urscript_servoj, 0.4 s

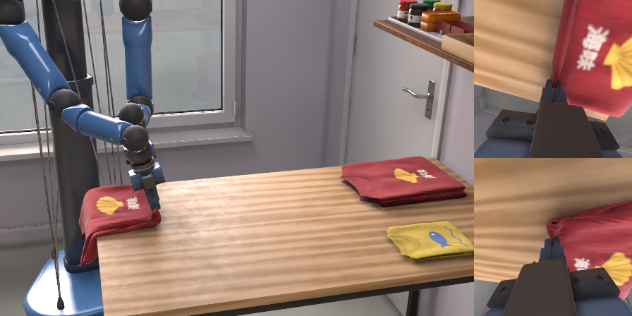R joints -25 42 50 10 -85 34, 620 77 56, 3 21 -98, -16 -96 -21, 6. L joints -22 2 110 -9 -108 9, 438 107 54, 11 12 -99, -16 -98 -14, 6. Torso joints 707. Base. Camera 2286 -460 944, -83 40 -39, 43 90 1
servoj([-0.4330, 0.7263, 0.8648, 0.1767, -1.4751, 0.5901]) # right
rq_move(240) # right
servoj([-0.3857, 0.0383, 1.9131, -0.1627, -1.8911, 0.1612]) # left
rq_move(239) # left
set_torso([0.707])
set_base([0.000, 0.000, 0.0000])

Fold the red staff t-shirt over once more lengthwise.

rq_move(243) # right
servoj([-0.3857, 0.0382, 1.9133, -0.1628, -1.8914, 0.1624]) # left
rq_move(243) # left
set_base([0.000, 0.000, 0.0003])
